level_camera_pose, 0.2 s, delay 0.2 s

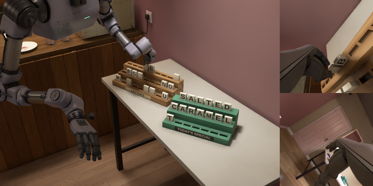R -211 751 819, 1 79 -61, 61 -49 -62, 96, tips 15 -12 123, 26 105 124, 5 106 125, -16 106 122, -40 102 103. L 7 812 1698, -35 87 35, -64 5 -76, 17, tips 15 -31 125, 22 -63 126, 5 -62 126, -11 -40 66, -27 -38 59. Base. Camera 965, -2 52 86, 100 4 0
R447688455501579439561451438096t500500500i500500500m500500500r500500500l500500500 L502703674465587535436505424017t500500500i500500500m500500500r500500500l500500500 B500500500

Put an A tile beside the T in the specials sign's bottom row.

L502704675465587536436505424017t499500500i500499500
